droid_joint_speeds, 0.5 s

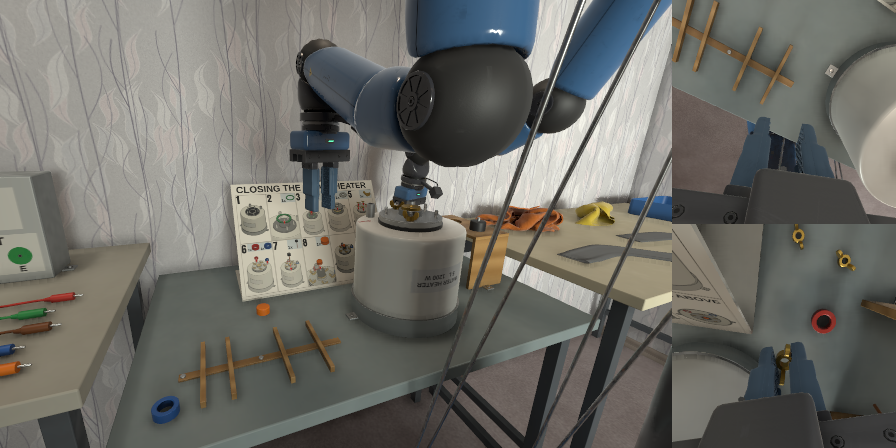R joints -11 21 59 1 -72 -9, 569 -118 142, 12 4 -99, 33 -94 0, 14. L joints 2 -12 124 0 -112 16, 348 223 279, 0 0 -100, 31 -95 0, 26. Torso joints 839. Base. Camera -169 406 394, 89 -37 -27, -38 -93 2

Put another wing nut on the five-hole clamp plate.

[-0.07, -0.17, 1.01, -0.03, -0.84, 0.26, 0.92, 0.00, 0.00, 0.01, 0.00, 0.00, 0.00, 0.72, 0.000, 0.000, 0.000, 0.000]
